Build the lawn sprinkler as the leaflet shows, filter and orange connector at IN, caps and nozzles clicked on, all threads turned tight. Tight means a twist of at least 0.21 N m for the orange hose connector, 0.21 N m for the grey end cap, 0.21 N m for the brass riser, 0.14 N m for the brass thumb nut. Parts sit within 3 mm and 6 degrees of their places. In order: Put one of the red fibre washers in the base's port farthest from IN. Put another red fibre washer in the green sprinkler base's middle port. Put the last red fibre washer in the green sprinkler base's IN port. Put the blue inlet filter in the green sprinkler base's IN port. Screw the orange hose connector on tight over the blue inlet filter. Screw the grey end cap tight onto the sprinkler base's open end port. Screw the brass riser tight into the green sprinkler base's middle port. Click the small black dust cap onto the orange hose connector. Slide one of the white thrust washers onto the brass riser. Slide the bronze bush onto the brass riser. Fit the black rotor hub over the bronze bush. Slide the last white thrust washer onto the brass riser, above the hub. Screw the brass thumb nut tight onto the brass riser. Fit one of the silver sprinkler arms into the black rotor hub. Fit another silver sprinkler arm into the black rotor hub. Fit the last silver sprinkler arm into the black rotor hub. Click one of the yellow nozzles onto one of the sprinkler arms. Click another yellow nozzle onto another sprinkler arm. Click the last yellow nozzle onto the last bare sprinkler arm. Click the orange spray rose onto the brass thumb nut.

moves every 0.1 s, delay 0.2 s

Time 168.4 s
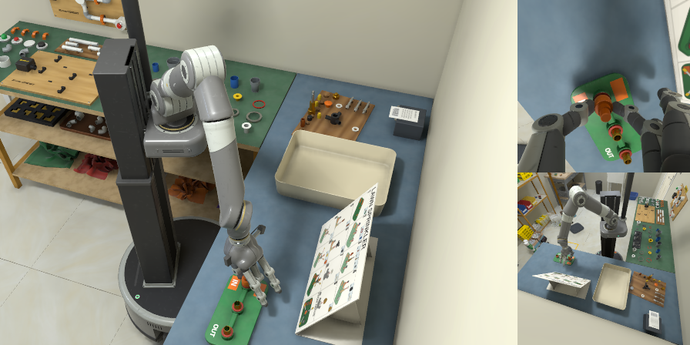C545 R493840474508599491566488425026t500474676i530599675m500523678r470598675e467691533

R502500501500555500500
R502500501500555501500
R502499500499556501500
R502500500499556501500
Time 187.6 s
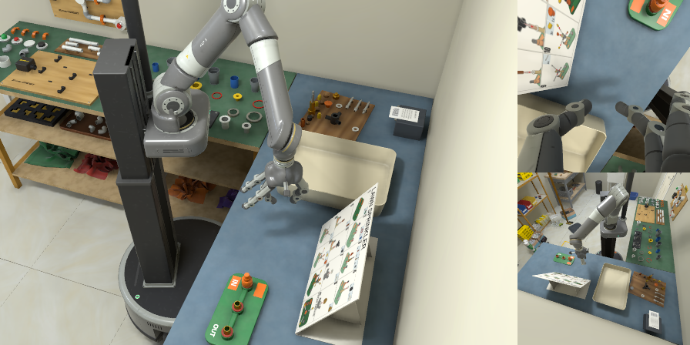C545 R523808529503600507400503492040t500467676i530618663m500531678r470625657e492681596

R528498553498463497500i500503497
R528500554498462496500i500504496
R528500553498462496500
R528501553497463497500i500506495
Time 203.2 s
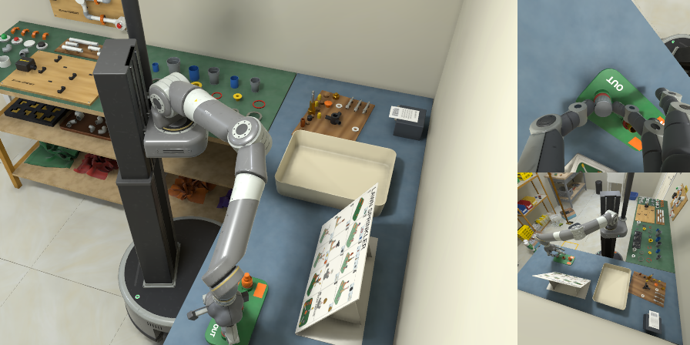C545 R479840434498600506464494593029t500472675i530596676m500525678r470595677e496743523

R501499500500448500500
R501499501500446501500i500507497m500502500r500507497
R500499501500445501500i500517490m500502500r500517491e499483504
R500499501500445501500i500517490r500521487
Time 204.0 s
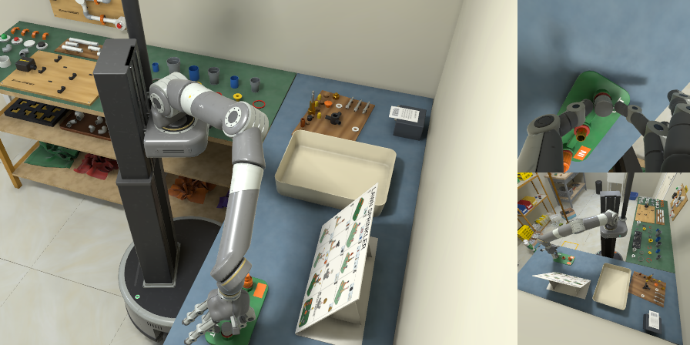C545 R479840434492600498405492471037t500469675i530613666m500529678r470614665e493729524

R499499501500445500500i500504497
R499500501500446500500
R499500500500447500500
R500499501500448500500
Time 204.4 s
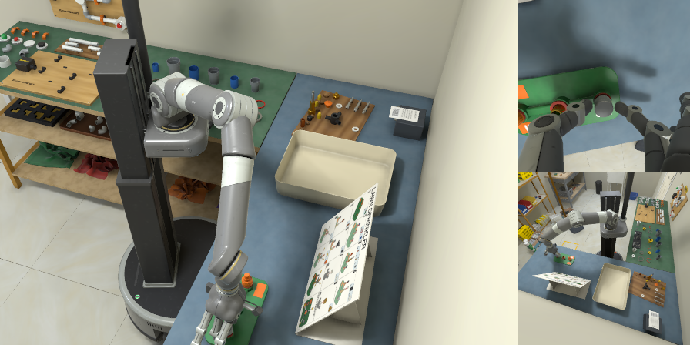C545 R479840434496600492459491409038t500468676i530624657m500529678r470625657e485718523

R499499500500448499500
R499500500500448499500
R499500500500448499500
R500499500500448499500
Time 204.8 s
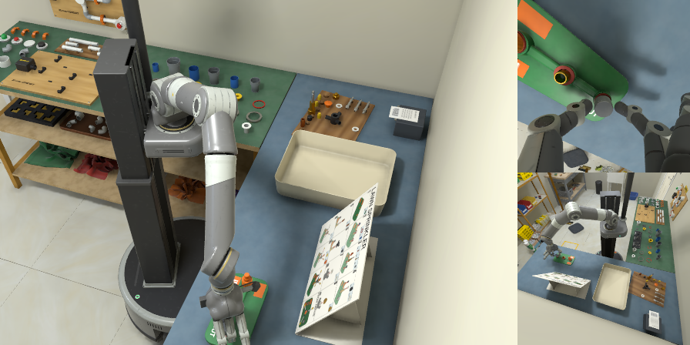C545 R479840434503600491538490408038t500468676i530625657m500529678r470625657e472711519

R499499499500448499500
R499500499500448499500
R500500499500448499500e482508490
R500500500500447499500
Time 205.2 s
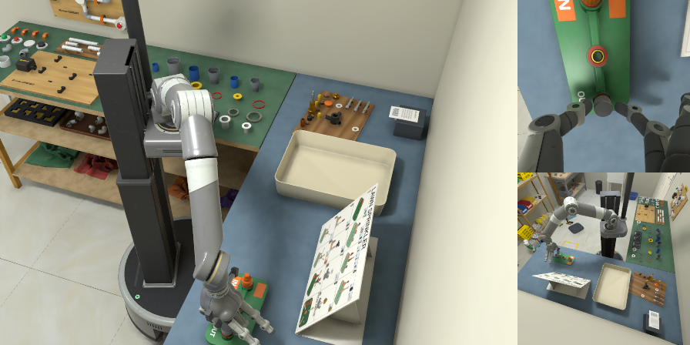C545 R479840434510599496593490464038t500468676i530625657m500529678r470625657e459711514

R500500500500447500500
R500500499500448500500
R501500499501448499500
R500501500501450500500t500505500m500495500
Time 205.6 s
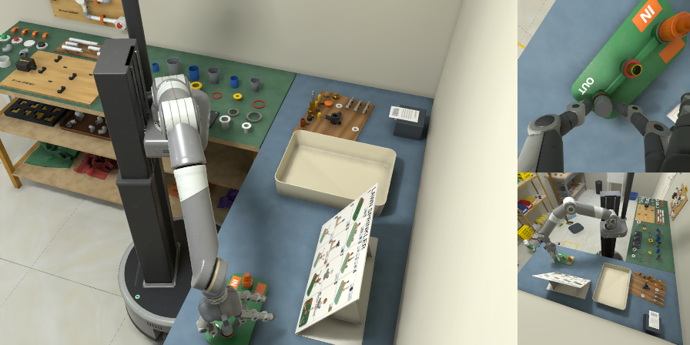C545 R479840434510599505590489543038t500468676i530625657m500529678r470625657e452715509

R500500499500454500500
R501500500500464500500t500505500m500495500
R501500500500482500500t500505500m500495500
R500500501500502500500t500502499m500497499
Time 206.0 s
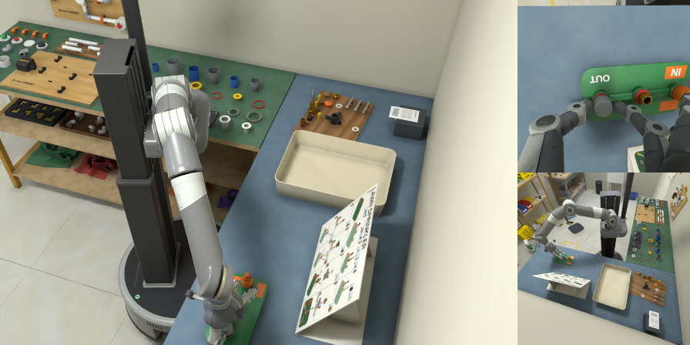C545 R479840434504599511535488593032t500471676i530625657m500526678r470625657e449720506

R500500501500523500500t500507497i500496504m500489496r500498502
R500500501500539500500t500513495i500493506m500480492r500494505
R500500501500548500500t500516494i500493506m500477491r500491508
R499499501500552500500t500515495i500492506m500478492r500491507
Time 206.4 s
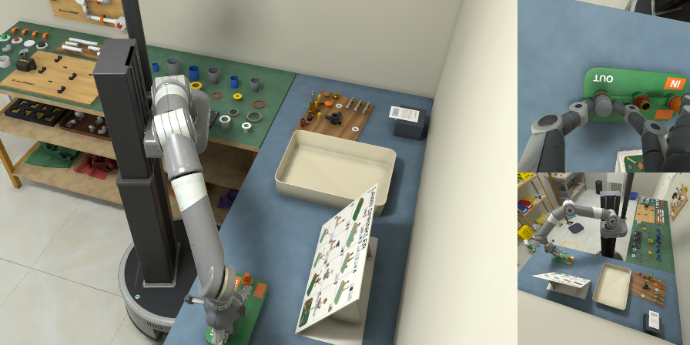C545 R479840434504599511534488593028t500473676i530624657m500524678r470624657e449720506

R499499501500553499500t500515495i500492506r500492506
R500499501500553499500i500492506r500492506
R500499501500553500500i500492505r500492505
R500499501500552500500i500492505r500492505
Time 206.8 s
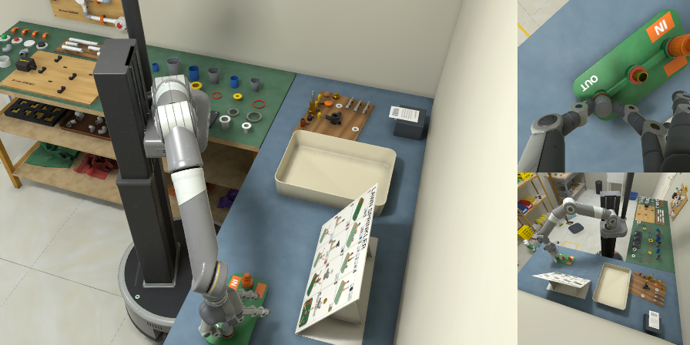C545 R479840434511599505590488543026t500474675i530615665m500523677r470614665e450715509

R500499501500552500500i500492505r500495503
R500499501500553500500i500492505r500494503
R501499501500553500500e531497514
R501499501500553500500i500496502r500495503
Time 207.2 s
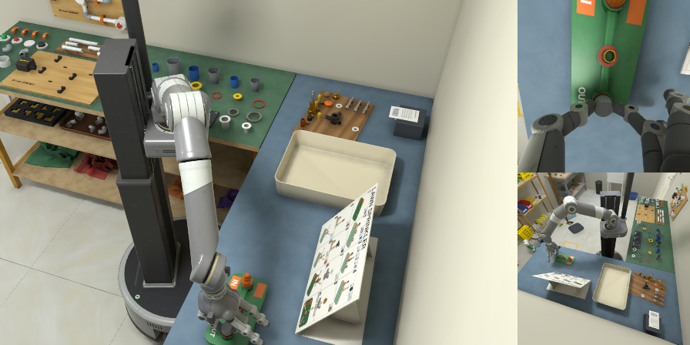C545 R479840434511599496593488465026t500474675i530606671m500523678r470606671e458710513

R501500501500553500500r500495502
R501500501500553500500
R501499501500552501500i500499500
R501499500500552501500i500498501r500497501
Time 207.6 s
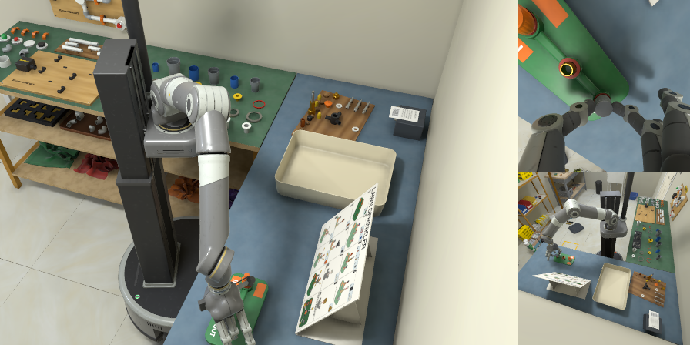C545 R479840434505599489537488408026t500474675i530599675m500523677r470600674e472710519

R500499500500553500500
R500499500500553500500i500497501
R500500500500553501500
R500500500500553501500
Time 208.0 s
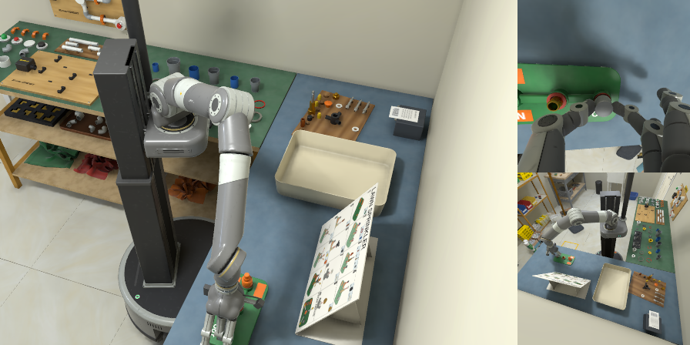C545 R479840434495599489459488410026t500474675i530598675m500523678r470596676e486717524

R500499500499553500500
R500499499499554500500
R500499499500555500500
R499499500500555500500
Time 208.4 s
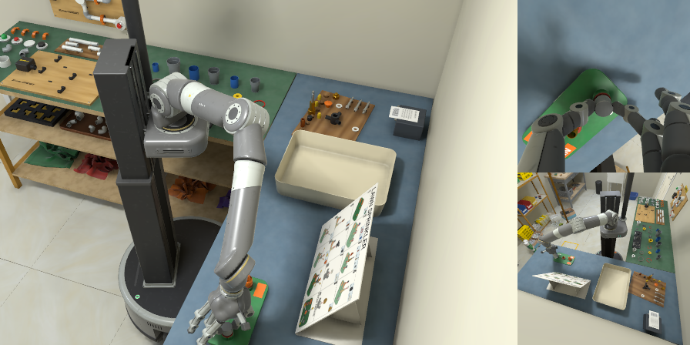C545 R480840434489599496406488468026t500474675i530595676m500523678r470595676e495729526

R499500500500556500500
R499499500500556500500e498523492
R499499500500552500500
R499500500500547500500
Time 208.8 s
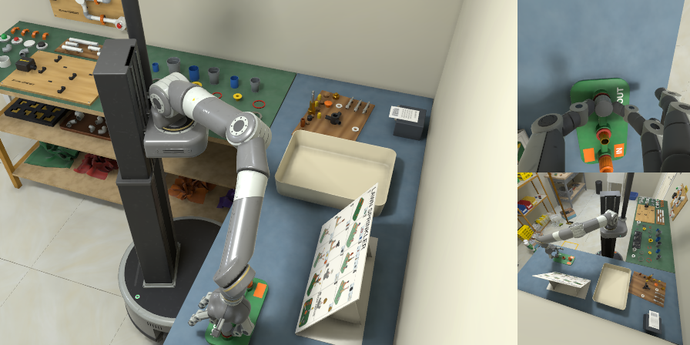C545 R480840434489599506414488550026t500474675i530595676m500523678r470595676e496740523

R499499500500535500500
R500499500500517500500
hold
R500499501
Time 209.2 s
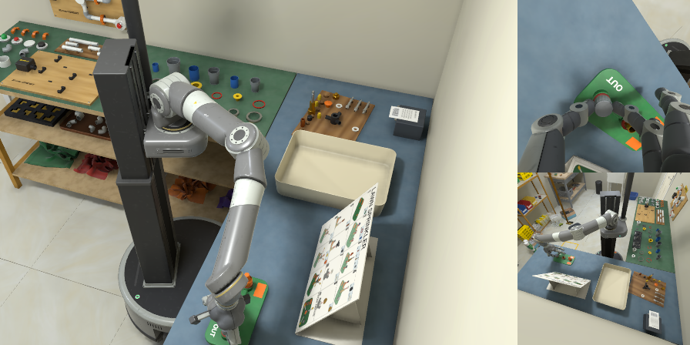C545 R479840434496599511467488593026t500474675i530595676m500523678r470595676e494746520

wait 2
Rt500508498m500487496
R500499500500499500500t500501500m500499500
R500499500500498500500t500499500m500501500
R500500501500496500500t500497500m500502500
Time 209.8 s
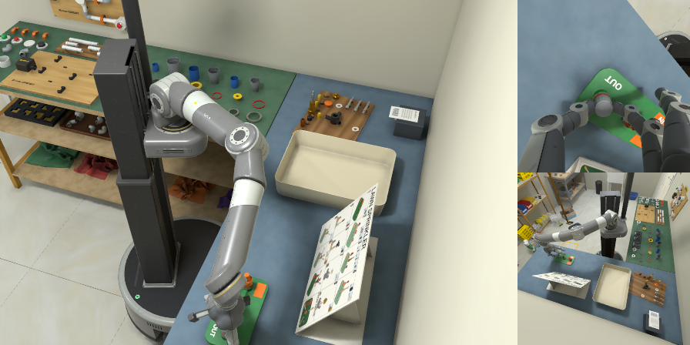C545 R479840434496599511470488595026t500474675i530595676m500523678r470595676e494746521

R500500501500483500500t500496500m500503500
R500500501500467500500
R500499501500455500500
R501499501500448500500i500514492m500502500r500514493
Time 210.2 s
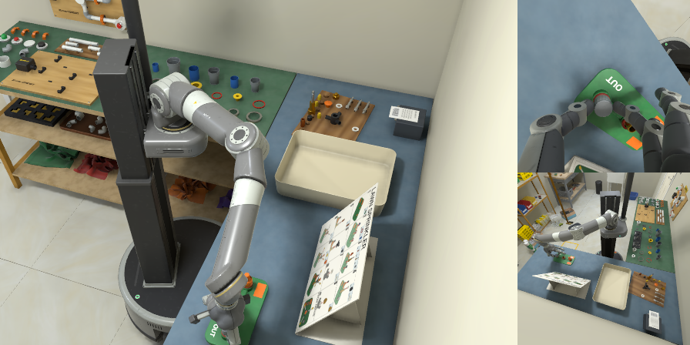C545 R479840434495599511458488590032t500471676i530595676m500526678r470595676e495745521

R501499500500445500500i500520489m500502500r500520489
R500500501500444500500i500522486r500520488e503481508
R500500501500444500500i500517488r500516489
R501500502500445500500i500511491r500511491
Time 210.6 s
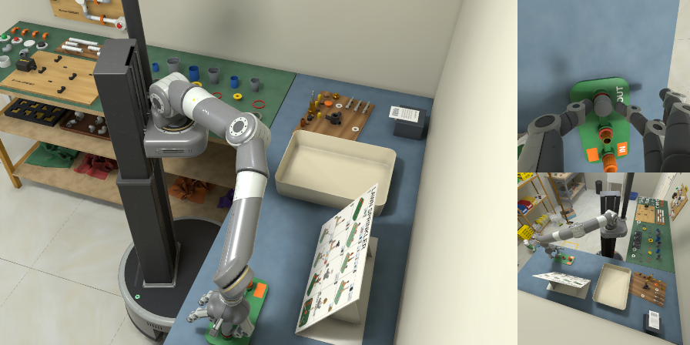C545 R480840434489599504408488536036t500469676i530606671m500528678r470606671e495738523

R500499501500446501500r500508493
R499499501499447500500
R499499501500448500500r500503497
R498499501500448500500i500501499r500503497
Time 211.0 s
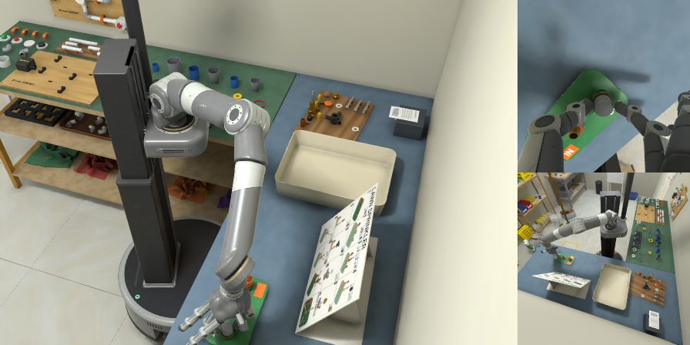C545 R480840434489599495412488454037t500469676i530623659m500529678r470620661e494728526

R499500500500447500500r500503497
R499500500500447500500r500503497
R499500501500448500500r500506494
R499499500500448500500
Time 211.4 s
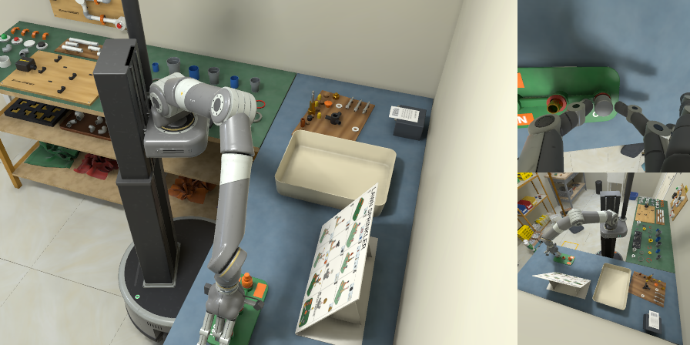C545 R479840434497599488473488404037t500469676i530624657m500529678r470618662e484716524

R499499500500448500500r500507494
R499500500501448500500
R499500499501447500500r500503497
R499500499501447499500r500503497
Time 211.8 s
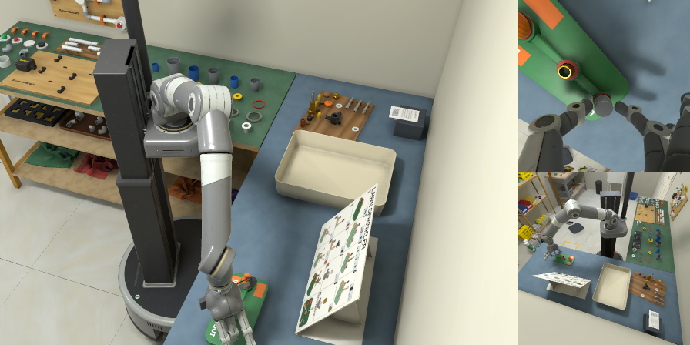C545 R479840434506599489551488415037t500469676i530624657m500529678r470619662e470710518

R499500499500448499500
R500500499500448500500r500505496e481509489
R500500499500447500500
R501500499500447500500
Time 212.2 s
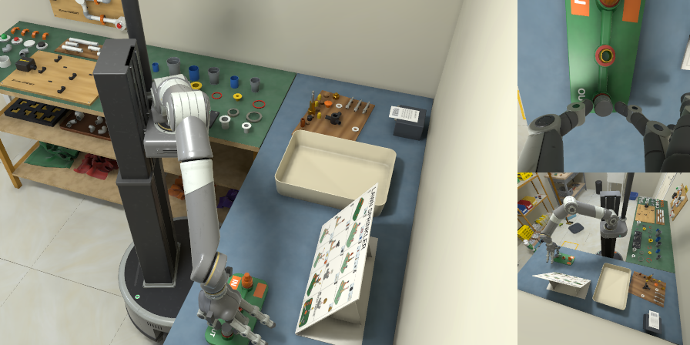C545 R479840434512599497597488479037t500469676i530624657m500529678r470621660e456711512

R500500499501448500500r500501499
R501500500501448500500
R501500500500449500500t500505500m500495500
R501500500500453500500
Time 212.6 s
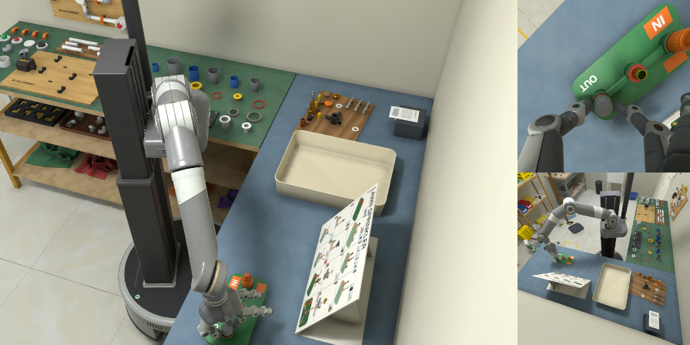C545 R479840434510599507582488556037t500469676i530624657m500529678r470625657e450717508

R500500500500461500500t500505500m500495500
R501500500500478500500t500501500m500494500
R501500501500497500500t500501499m500497499
R500500501500519500500t500507498i500497503m500489496r500497503
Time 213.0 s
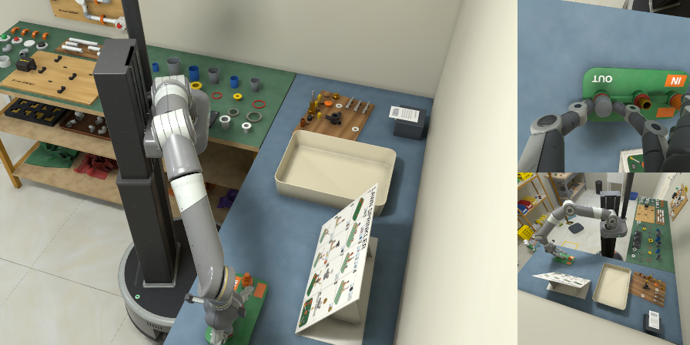C545 R479840434503599511526488596030t500472676i530624657m500525678r470625657e448721506

R500500500500537500500t500514496i500493506m500481493r500493506
R499500500500547500500t500517494i500493506m500477491r500493506
R499499501500552500500i500492506r500492506
R500499501500553499500i500492506m500477491r500492506
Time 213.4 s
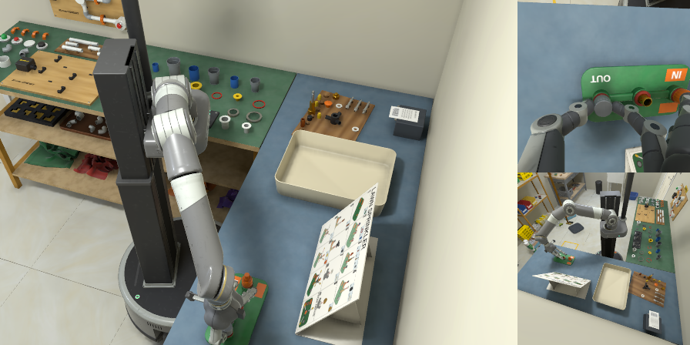C545 R479840434505599511547488588027t500473676i530622659m500523678r470623659e448720506

R500499501500553499500i500492506r500492506
R500499501500553500500t500515495i500492505r500492505e517487511
R500499501500553500500i500492505r500492505
R500499501500553500500i500492505r500492505
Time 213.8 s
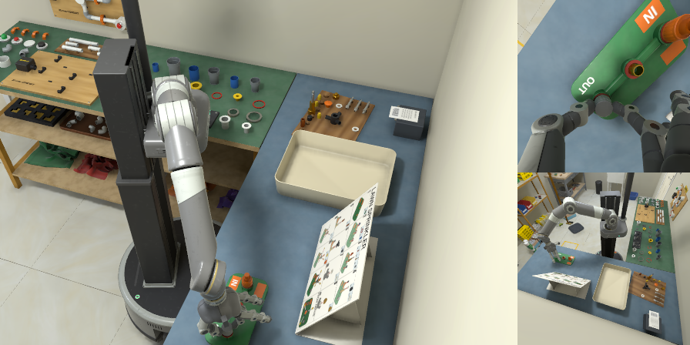C545 R479841434512599503596488527026t500474675i530613666m500523678r470613666e451714509

R501499501500553500500i500492505r500492505
R501499501500553500500i500492504r500492504
R501499501500553500500
R501500501500553500500
